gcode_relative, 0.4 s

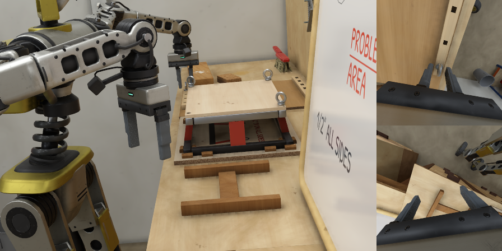R 360 -301 163, 0 0 -100, -77 64 0, 99. L 176 722 50, 0 -1 -100, -98 -20 0, 31. Base. Camera 694 -1250 492, -25 93 -28, 97 23 -10

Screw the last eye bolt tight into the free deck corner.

T2 G91 G1 X-0.2 Y0.2 Z-3.7 A0.3 B-0.4 C0.0 S30.7
